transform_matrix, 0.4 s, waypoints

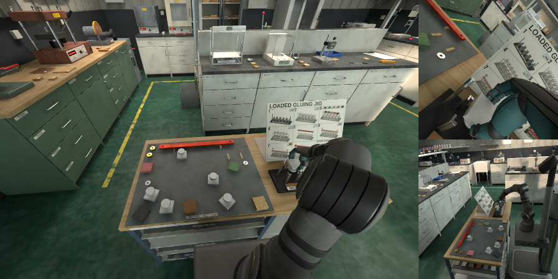R 408 -261 114, 0 0 -100, 100 -1 0, 45, tips 13 11 105, 18 68 105, 3 68 105. Base. Camera 23 149 631, 74 -8 -67, -10 -99 0
matrix: 0.006 1.000 -0.002 0.408 1.000 -0.006 -0.001 -0.261 -0.001 -0.002 -1.000 0.114; gripper: 0.045; thumb: 0.013 0.011 0.105; index: 0.018 0.068 0.105; middle: 0.003 0.068 0.105
base: 0.000 0.000 0.000

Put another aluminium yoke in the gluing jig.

matrix: 0.007 1.000 -0.002 0.408 1.000 -0.007 -0.004 -0.261 -0.004 -0.002 -1.000 0.096; gripper: 0.030; thumb: 0.014 0.028 0.103; index: 0.018 0.057 0.104; middle: 0.004 0.062 0.104
